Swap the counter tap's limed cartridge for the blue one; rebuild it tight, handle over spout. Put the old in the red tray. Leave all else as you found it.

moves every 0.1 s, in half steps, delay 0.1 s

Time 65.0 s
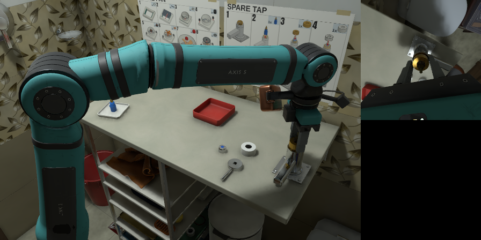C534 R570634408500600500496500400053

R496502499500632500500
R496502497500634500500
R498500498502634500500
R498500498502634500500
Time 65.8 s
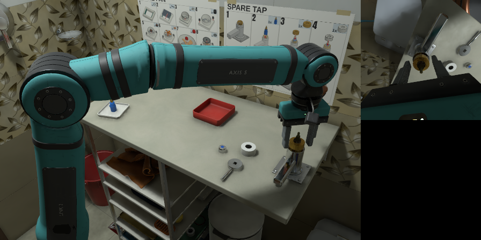C534 R570635408500600500400500505055

R498496500500634500500
R496496499498634498500
R496496497500634498500
R498498498500634500500
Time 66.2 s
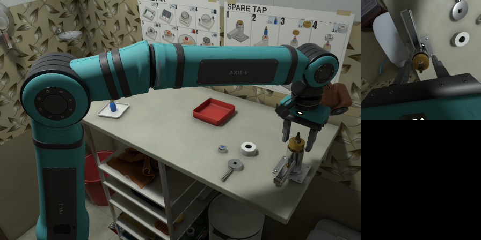C534 R570635408500600500434499575055

R498498500500634500500
R498498500500634500500
R498496500498632500500
R496496499500632500500
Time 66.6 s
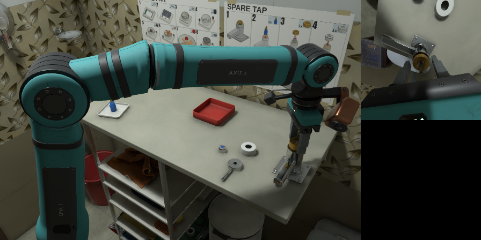C534 R570635408500600500509500600055

R498496500500634500500
R498498500500634500500
R498496498500626500500
R498498498500588500500
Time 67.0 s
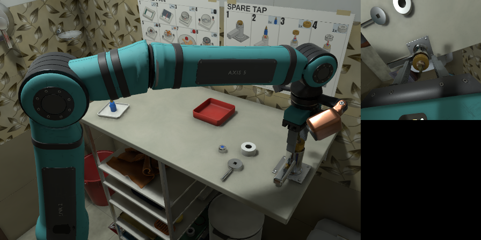C534 R570635408500600500578500562055

R498496498500546500500
hold
hold
R496498499
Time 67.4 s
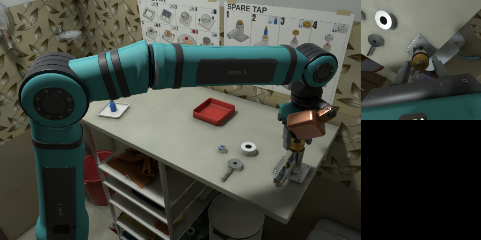C534 R570635408500600500596500527054

R496498499500500500460
R496498499500500500460
R498496500500500500460
R498496500500500500490
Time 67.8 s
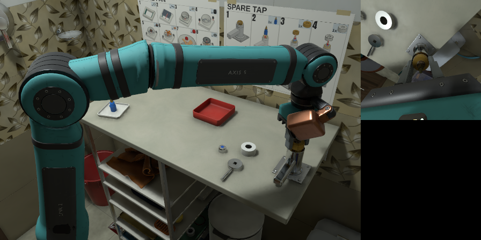C534 R570635408500600500596500527039

R498496500500492500490
R498496500500458500490
R498494500500416500500
R498494500500386500500
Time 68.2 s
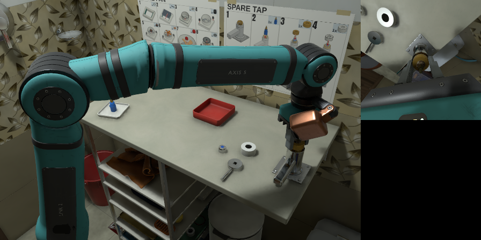C534 R570635408500600500592500539038

R498492500500376500500
R498492500500376500500
R498490500500374500500
R498490500500374500500
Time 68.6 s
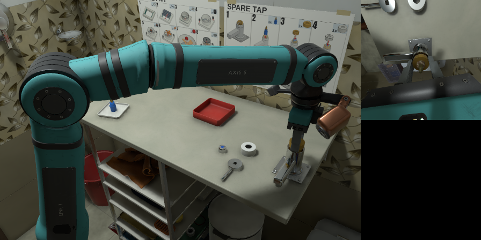C534 R570635408500600500542500591038

R498490498500374500500
R498490498500374500500
R498490498500374500500
R498490498500374500500
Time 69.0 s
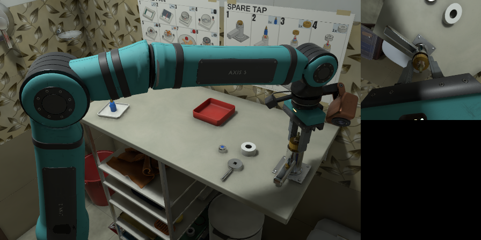C534 R570635408500600500468500595038

R498490498500374500500
R498490498500374500500
R498490498500374500500
R498490498500374500500
